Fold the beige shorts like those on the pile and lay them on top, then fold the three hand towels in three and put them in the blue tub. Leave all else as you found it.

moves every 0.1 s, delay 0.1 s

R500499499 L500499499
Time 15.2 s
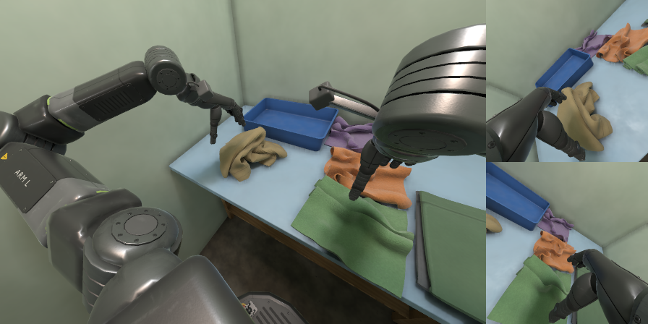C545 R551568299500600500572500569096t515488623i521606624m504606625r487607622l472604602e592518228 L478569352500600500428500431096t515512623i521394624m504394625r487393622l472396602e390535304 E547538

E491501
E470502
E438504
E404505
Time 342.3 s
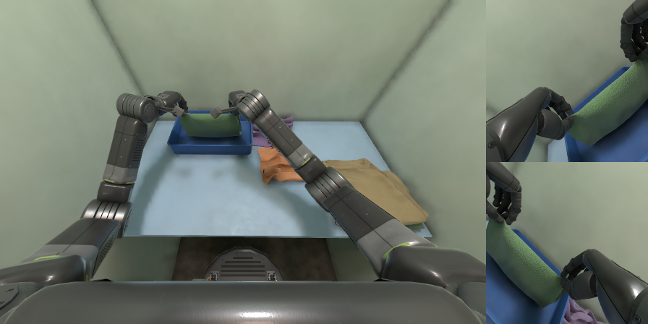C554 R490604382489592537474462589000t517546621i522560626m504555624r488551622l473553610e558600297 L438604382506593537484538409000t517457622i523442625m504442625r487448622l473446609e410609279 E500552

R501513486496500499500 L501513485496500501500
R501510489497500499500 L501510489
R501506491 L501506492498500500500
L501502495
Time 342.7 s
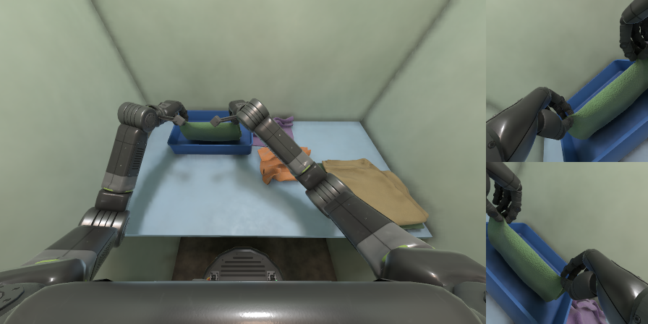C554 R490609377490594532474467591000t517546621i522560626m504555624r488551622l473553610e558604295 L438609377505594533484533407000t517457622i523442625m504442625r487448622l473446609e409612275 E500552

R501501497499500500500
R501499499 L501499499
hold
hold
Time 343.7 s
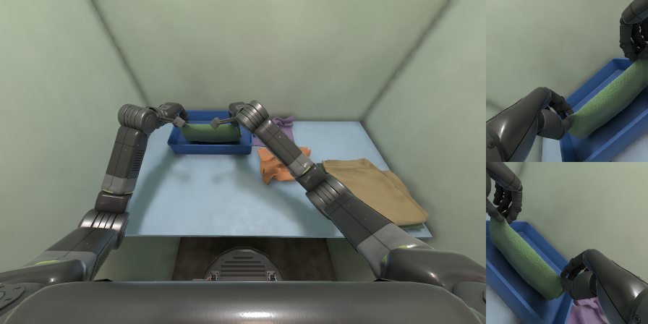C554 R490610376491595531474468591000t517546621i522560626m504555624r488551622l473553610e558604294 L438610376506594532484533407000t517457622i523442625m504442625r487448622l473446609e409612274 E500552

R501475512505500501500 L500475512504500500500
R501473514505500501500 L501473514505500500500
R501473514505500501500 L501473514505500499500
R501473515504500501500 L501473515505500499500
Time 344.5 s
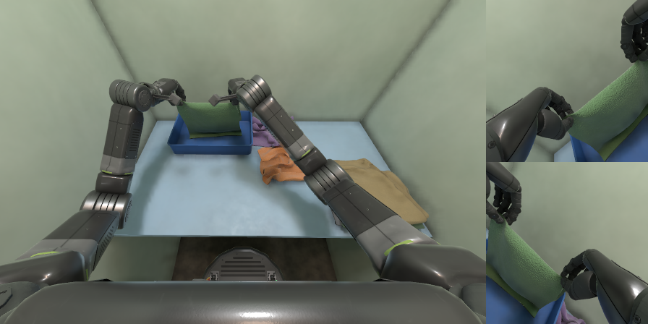C554 R490592387489590541475457587000t517546621i522560626m504555624r488551622l473553610e556595301 L438592388507590543485543411000t517457622i523442625m504442625r487448622l473446609e411604285 E500552

R502474519504500501500 L501473518504500499500
R502476520504500501500 L501476519504500499500
R501480520504500501500 L501479521504500499500
R501484522504500501500 L501485523504500500500
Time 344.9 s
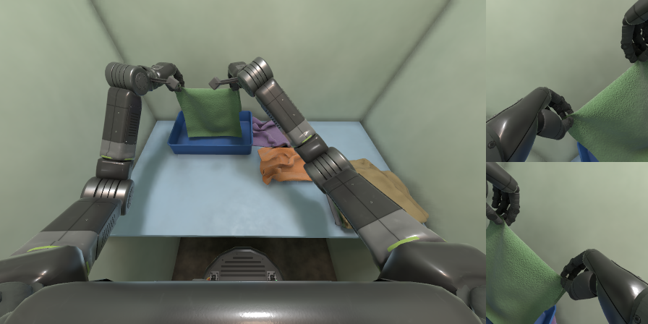C554 R490582396487588546475453585000t517546621i522560626m504555624r488551622l473553610e554587305 L438582395508588547485547413000t517456622i523442626m504442625r487448622l473446609e413597292 E500552

R501489523504500501500 L501489523504500500500
R501493524503500501500 L501493523503500500500
R501495522503500501500 L501495521503500500500
R501497517 L501496517
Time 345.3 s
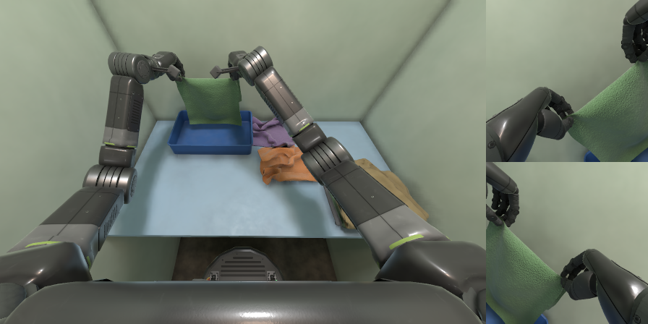C554 R490577405486586549476449582000t517546621i522560626m504555624r488551622l473553610e551581308 L438578405509586550485551415000t517456622i523442626m504442625r487448622l473446609e416592297 E500552

R502498511e499488504 L501497512
R501498505 L501497506
L501498501
L501499499501500500500
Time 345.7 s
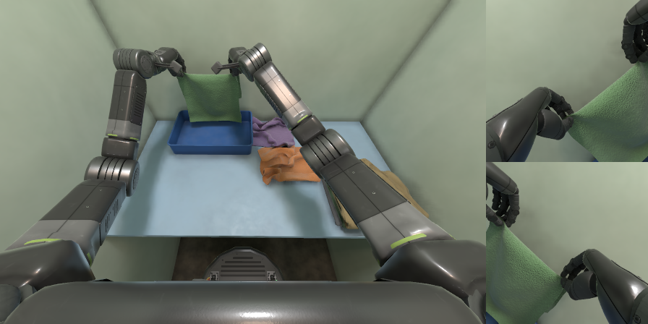C554 R490577411486585551476447582000t517546621i522560626m504555624r488551622l473553610e550577309 L438577411509585552485552416000t517456622i523442626m504442625r487448622l473446609e418588299 E500552

hold
hold
hold
L501498498
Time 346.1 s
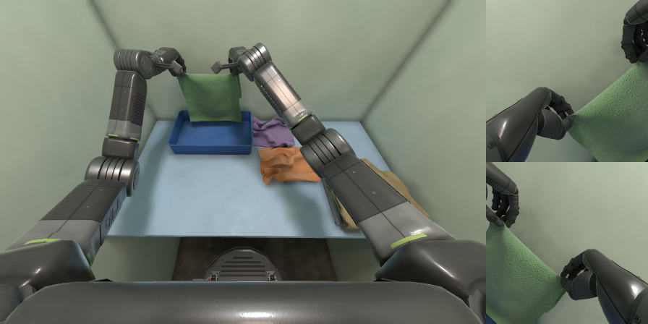C554 R490577411486585551476447582000t517546621i522560626m504555624r488551622l473553610e550577309 L438577411509585552485553417000t517456622i523442626m504442625r487448622l473446609e418589299 E500552

hold
hold
hold
hold
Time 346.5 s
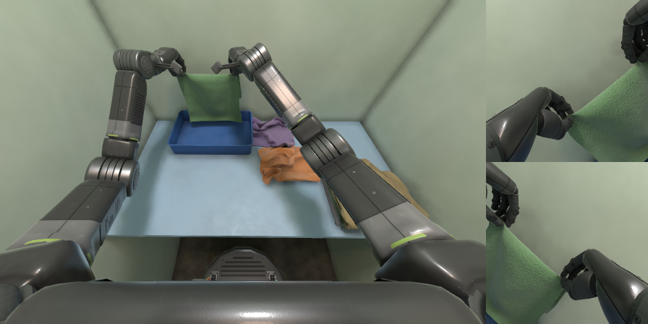C554 R490577411486585551476447582000t517546621i522560626m504555624r488551622l473553610e549577309 L438577411509585552485553417000t517456622i523442626m504442625r487448622l473446609e418589299 E500552

hold
hold
hold
hold
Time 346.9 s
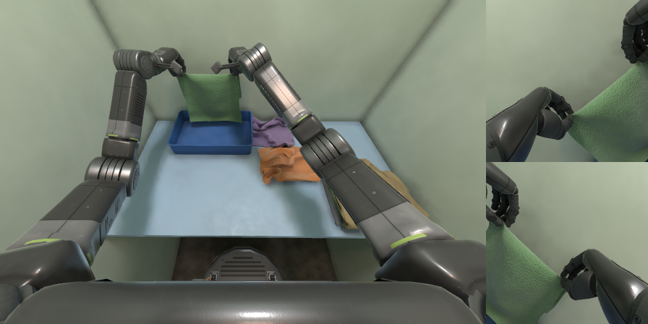C554 R490577411486585551476447582000t517546621i522560626m504555624r488551622l473553610e549577309 L438577411509585552485553417000t517456622i523442626m504442625r487448622l473446609e418589299 E500552

hold
hold
hold
hold
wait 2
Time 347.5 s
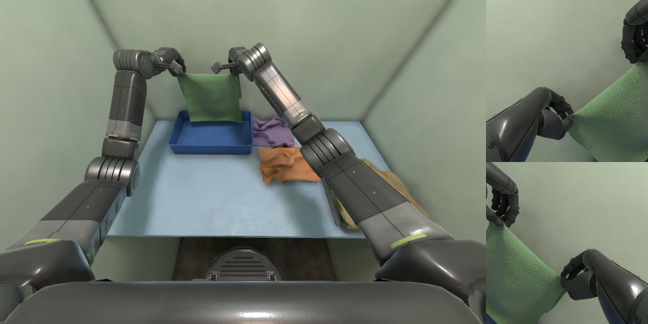C554 R490577411486585551476447582000t517546621i522560626m504555624r488551622l473553610e549577309 L438577411509585552485553417000t517456622i523442626m504442625r487448622l473446609e418589299 E500552

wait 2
R501504499 L501504499
R501509498 L501509498499500500500
R501515497 L501515496
R502516494499500500500 L501516494499499499500
R502515489498500500500 L500514489499499500500
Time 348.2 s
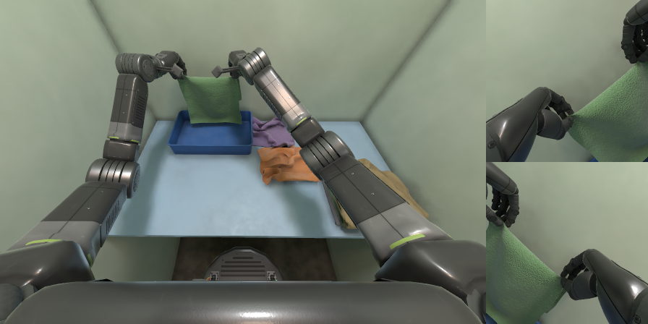C554 R490580411486585551476447582000t517546621i522560626m504555624r488551622l473553610e550579308 L438580410509585552485552416000t517456622i523442626m504442625r487448622l473446609e418590298 E500552

R502511483498500500500 L501510483498500500500
R501507479498500500500 L501506479
R501505477498500500500 L501504477498500500500
R501502477498500499500 L501502477497500501500
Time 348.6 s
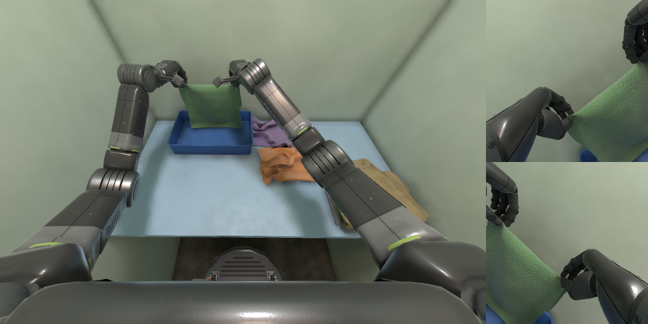C554 R490586405486586549476449583000t517546621i522560626m504555624r488551622l473553610e552585306 L438586405509586550486551415000t517456622i523442626m504442625r487448622l473446609e416596294 E500552

R501502477497500499500 L501503477497500501500
R501503478497500499500 L501503478497500501500
R501506479497500499500 L501505479497500500500
R501509481497500499500e507508496 L501508481497500500500
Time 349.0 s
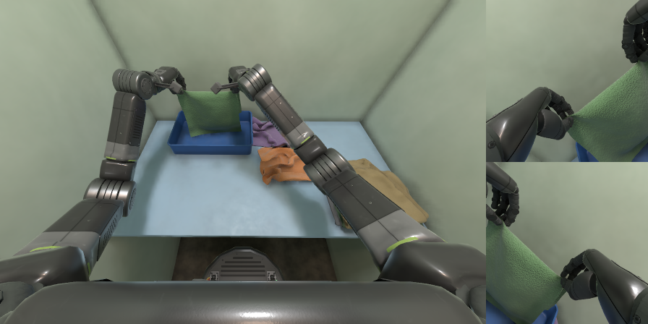C554 R490587397487588546475452584000t517546621i522560626m504555624r488551622l473553610e555589304 L438587396508588547485548413000t517456622i523442626m504442625r487448622l473446609e414600290 E500552

R501512483496500499500 L501512483497500501500
R501515484496500499500 L501515484496500501500
R501516484496500499500 L501516484496501501500
R501516484497500499500 L501516484496501501500
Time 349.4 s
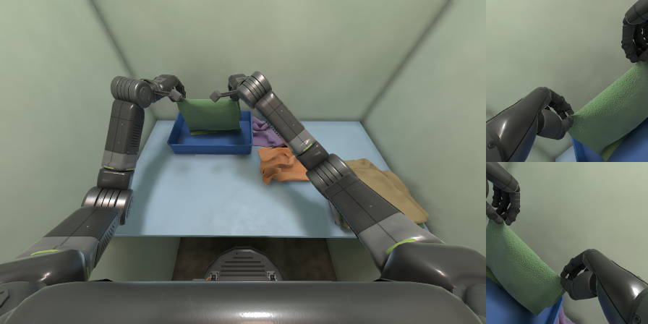C554 R490592390488590542475457587000t517546621i522560626m504555624r488551622l473553610e557593302 L438592390507590543485544411000t517456622i523442626m504442625r487448622l473446609e412603286 E500552

R501516484497500499500 L501516484496500501500
R501515485497500499500 L501515484
R501516485496500499500 L501515484497500500500
R501516485496500499500 L501515485496500501500
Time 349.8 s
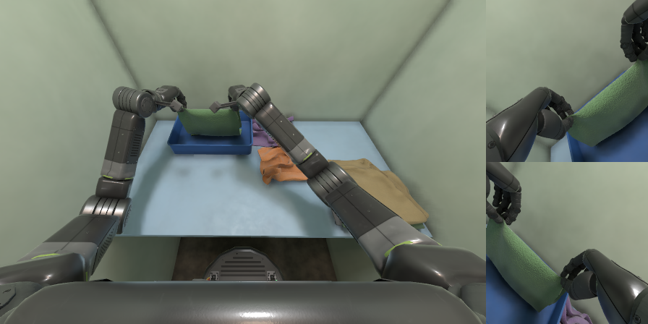C554 R490599384489592538474461588000t517546621i522560626m504555624r488551622l473553610e558597299 L438599383507592539485539409000t517456622i523442626m504442625r487448622l473446609e410607281 E500552

R501516485496500499500 L501515486496500501500
R501514487 L502515487497500501500
R501513489498500500500 L501513489498500500500
R501509491498499500500 L501509491498500500500
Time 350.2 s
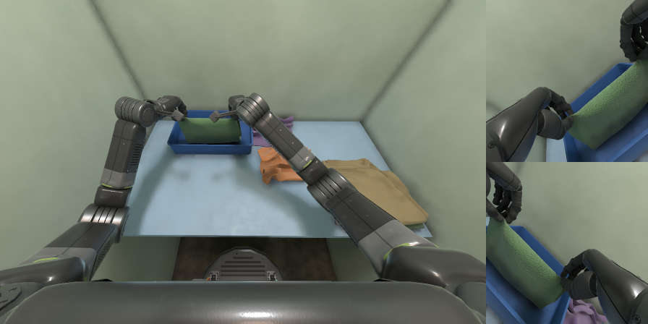C554 R490606378490594533474465590000t517546621i522560626m504555624r488551622l473553610e559601297 L438606378506594534484535408000t517457622i523442626m504442625r487448622l473446609e409610277 E500552

R501506494 L501506494
R501503496499500499500 L501503496
hold
hold
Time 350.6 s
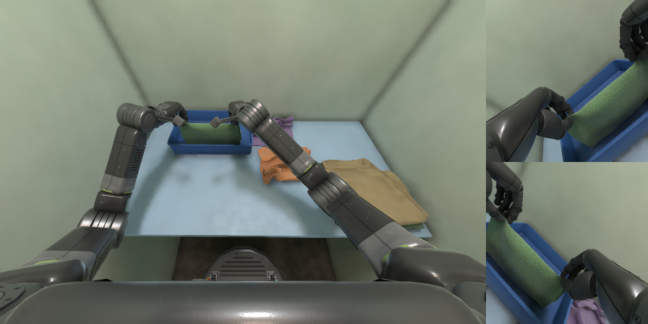C554 R490609376491594532473467591000t517546621i522560626m504555624r488551622l473553610e560603295 L438609376506594533484533407000t517457622i523442625m504442625r487448622l473446609e408612274 E500552

hold
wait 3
R501504498 L501503498499500501500
R501509498499500501500 L501509498498500501500
R502514501498500500500 L501514501497501501500
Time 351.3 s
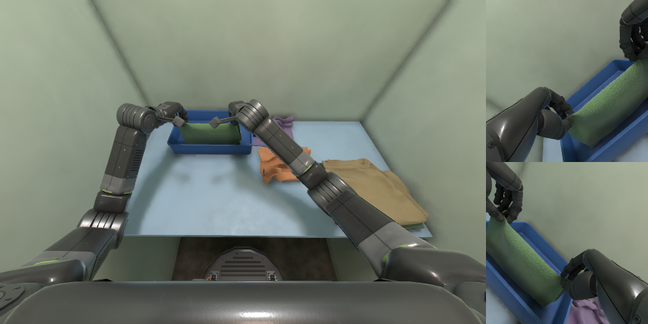C554 R490610376491594532473467591000t517546621i522560626m504555624r488551622l473553610e560603295 L438609375506594532484533407000t517457622i523442625m504442625r487448622l473446609e408612274 E500552

R502515506497500500500 L501515506497501501500
R501515513496500499500 L501514513497500501500
R500512519496500499500 L501512520497500501500
R500510522497500499500 L501510523496500501500
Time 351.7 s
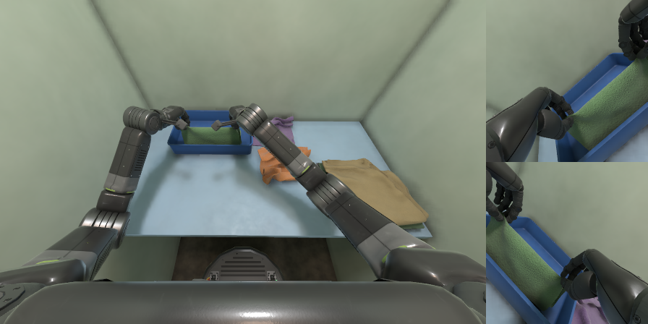C554 R490616378491596528473471592000t517546621i522560626m504555624r488551622l473553610e559604295 L438616378505596528483529406000t517457622i523442625m504442625r487448622l473446609e410612275 E500552

R501510522497500499500 L501510522496500501500
R501510521497500499500 L501510520497500501500
R501510520 L501511519498500501500
R501512519498500500500 L501512519498500501500
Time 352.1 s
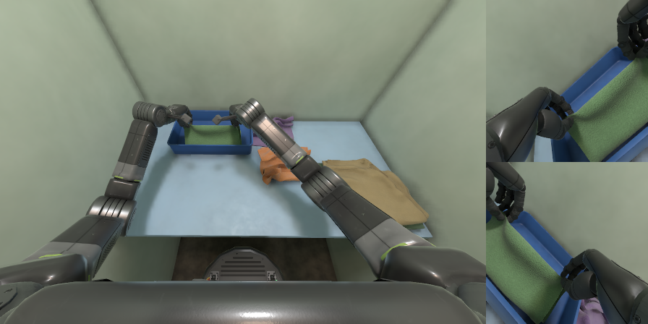C554 R490621387493597523473476593000t517546621i522560626m504555624r488551622l473553610e554599298 L438621386504597523483523404000t517457622i523442625m504442625r487448622l473446609e413608282 E500552

R501514517498501500500 L501513518498499500500
R501516516498500499500e489487507 L501516516
R501518514498500499500e491486508 L500518514499500501500
R501519512e493485508 L501519512499500501500
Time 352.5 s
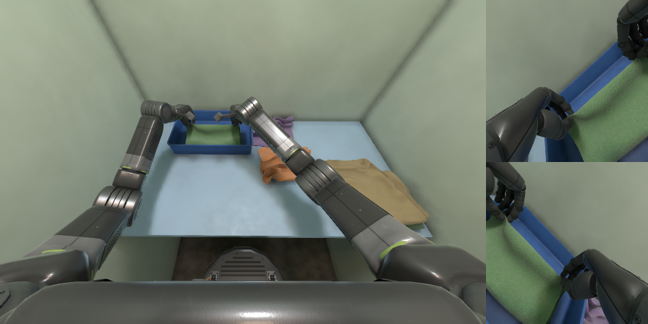C554 R490627394494598520473479594000t517546622i522560626m504555624r488551622l473553610e549595301 L438627394504598520483520403000t517457622i523442625m504442625r487448622l473446609e417605287 E500552

R501519510499500500500e492486507 L501518510498500501500
R501518508499500500500e492487506 L501518508
R501516506e491488505 L501516506
R501513503e493491504 L500513503
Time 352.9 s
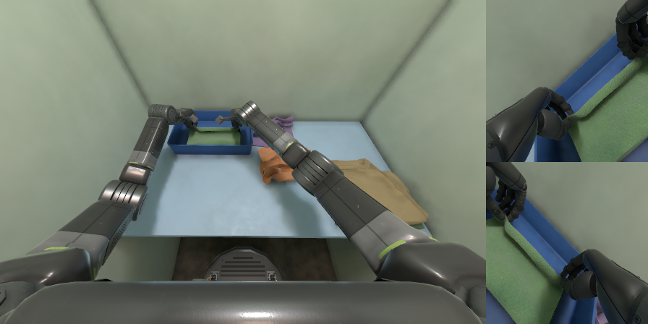C554 R490635399494598517472482594000t517546622i522560626m504555624r488551622l473553610e546589304 L438635398503598517483517403000t517457622i523442625m504442625r487448622l473446609e420603290 E500552

R501508501500500500500e494494503 L500508501500500500500
L501505499
R502502499
hold
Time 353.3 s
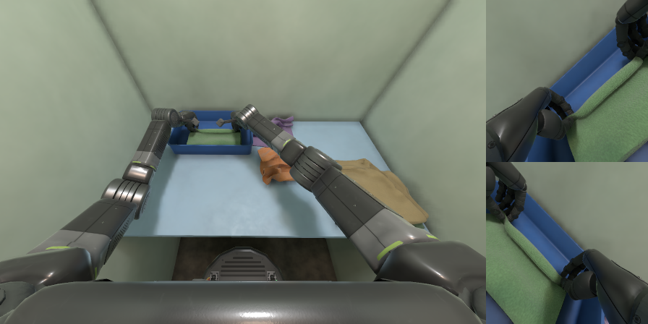C554 R490639400494598517473482594000t517546621i522560626m504555624r488551622l473553610e545587305 L438639400503598517483517403000t517457622i523442625m504442625r487448622l473446609e422603291 E500552

hold
hold
R501498501 L500498501
R502497502501500500500 L500497503502499500500
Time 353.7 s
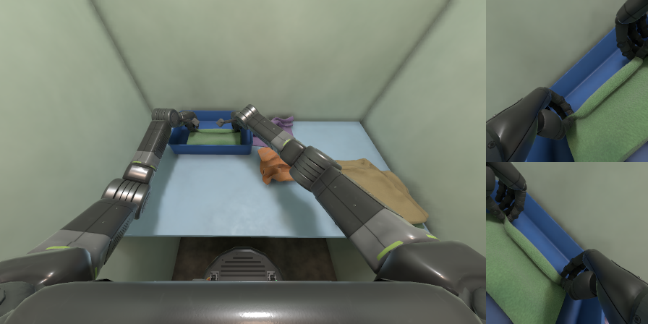C554 R490639400494598517473482594000t517546621i522560626m504555624r488551622l473553610e545587305 L438639400503598517483517403000t517457622i523442625m504442625r487448622l473446609e422603291 E500552

R502496505503500500500e501494503 L500496506503499500500
R503496506504500500500e501493503 L500496507504500500500
R502497507504501500500e496492503 L500496508504500500500
R501499507503500501500e492493502 L500498508504500500500
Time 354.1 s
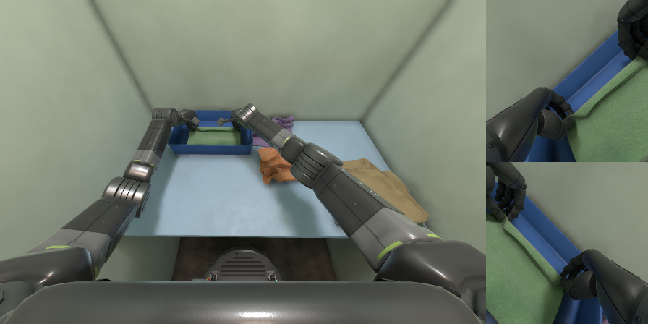C554 R490638403494598521473479594000t517546621i522560626m504555624r488551622l473553610e545585305 L438638402503598521483521404000t517457622i523442625m504442625r487448622l473446609e422602292 E500552

R501501507503500501500e489493501 L500502507503500499500
R502502507e487493501 L500503506
R501503504e487493500 L500503505502500500500
R501503502501500500500e489495500 L501502503
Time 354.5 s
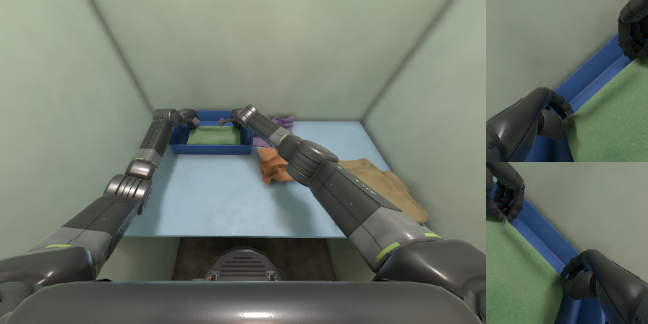C554 R490639406493597523473476593000t517546621i522560626m504555624r488551622l473553610e541582306 L437639406504597524484524404000t517457622i523442625m504442625r487448622l473446609e423601293 E500552

Re493496500 L501500501
hold
hold
hold
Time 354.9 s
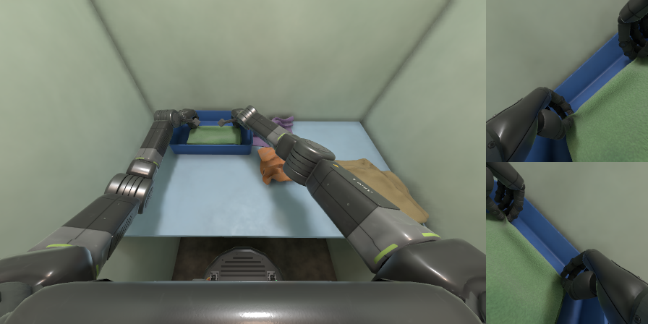C554 R490640407493597524473475593000t517546621i522560626m504555624r488551622l473553610e539581306 L437640407504597525483525405000t517457622i523442625m504442625r487448622l473446609e424600294 E500552

R502498499t501517492i498483494m500495498 L501498499t502480491i497516494m501506498
Rt500514494i498486495m500496499 Lt501482493i497515495
R502497499t499508496i498489496m500498499r500502500l500502500 L501497499t500488495i497512496m500504498r500498500l499499500
R502497498501500501500t498498500i499495498m500501500r500505500l500505500 L501496499t499500499i499504498m500500499r500495500l499495500
R502496498t498488502i499501499m500506501r500510500l500507500e505497502 L501496499t499509501i499498499m500497500r500493499l499492500
